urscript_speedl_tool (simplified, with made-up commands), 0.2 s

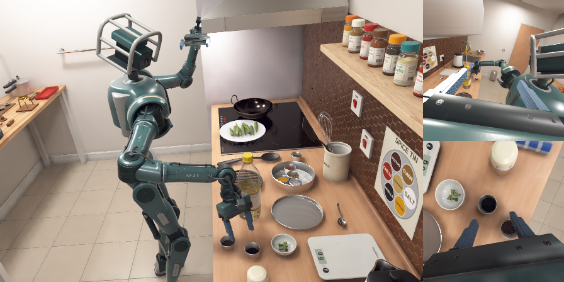R 29 815 803, 18 94 -29, -83 -1 -55, 70. L -112 358 1535, -7 7 -100, -100 1 7, 110. Base. Camera 1805, -4 49 87, 100 9 0

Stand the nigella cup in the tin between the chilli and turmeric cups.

right: speedl(in_tool([0.070, -0.035, 0.029, 0.01, -0.02, -0.04]), a=5)
right: rq_move(94)
left: speedl(in_tool([0.000, 0.000, 0.000, 0.00, 0.00, 0.00]), a=5)
left: rq_move(0)
set_base([0.000, 0.000, 0.00])
